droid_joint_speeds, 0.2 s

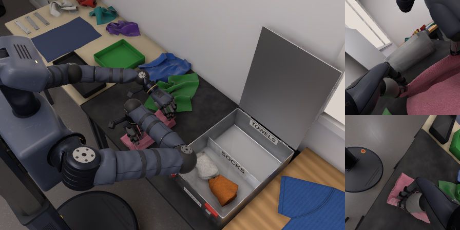R joints 67 27 -93 113 65 -77 3, 365 -45 865, -4 -47 -88, 8 88 -47, 0, tips 14 39 125, 23 53 127, 4 52 126, -13 48 122, -28 49 109. L joints 51 20 -67 66 117 -47 -78, 559 -47 866, 3 -47 -88, -5 88 -47, 0, tips 14 -39 125, 21 -52 126, 4 -52 126, -13 -47 121, -28 -49 109. Torso joints 737. Base. Camera -37 -738 2062, 41 46 -79, 73 -68 -1

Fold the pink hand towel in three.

[0.05, -0.61, -0.12, -0.49, 0.08, -0.42, 0.16, 1.00, 0.000, 0.000, 0.000, 0.000, 0.000, 0.000, 0.000, 0.000, 0.000, 0.000, 0.000, 0.000, 0.000, 0.000, 0.000, -0.36, 0.02, 0.49, -0.27, 0.45, -0.35, -0.75, 1.00, 0.000, 0.000, 0.000, 0.000, 0.000, 0.000, 0.000, 0.000, 0.000, 0.000, 0.000, 0.000, 0.000, 0.000, 0.000, 0.000, 0.000, 0.000, 0.00]
